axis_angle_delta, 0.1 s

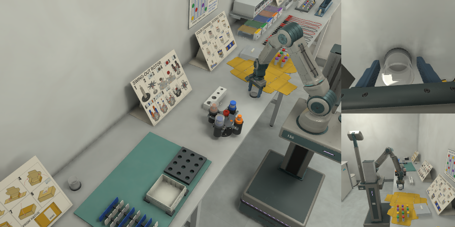R -109 -395 824, -1 0 -100, -38 -93 0, 70. Base. Camera 1440 39 2083, -59 -42 -69, -57 82 -1

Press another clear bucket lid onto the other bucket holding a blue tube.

position: 0.0 0.0 0.0; gripper: 4.1
base: 0.0 0.0 0.0
